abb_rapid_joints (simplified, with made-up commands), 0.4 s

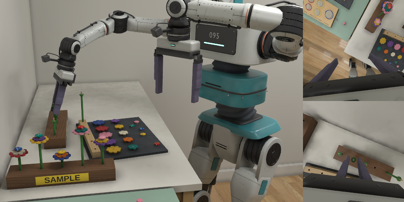R joints 101 46 -116 70 94 -61 38, 630 -378 121, 28 -5 -96, -23 -97 -1, 32. L joints 113 33 -96 95 -71 95 -108, 460 138 281, 0 0 -100, 17 -99 0, 128. Torso joints 380. Camera 1198 937 602, -60 -74 -30, -78 62 1
T_ROB_R: MoveAbsJ [100.8,45.6,-116.2,69.9,93.9,-61.5,37.9], v10, fine, tool0;
T_ROB_R: g_MoveTo 31.8;
T_ROB_L: MoveAbsJ [112.5,32.7,-95.7,94.6,-70.7,95.0,-108.4], v10, fine, tool0;
T_ROB_L: g_MoveTo 128.0;
Set_torso [380.1];

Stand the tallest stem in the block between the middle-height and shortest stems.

T_ROB_R: MoveAbsJ [106.2,46.5,-116.0,71.5,95.6,-66.3,37.3], v150, fine, tool0;
T_ROB_R: g_MoveTo 34.8;
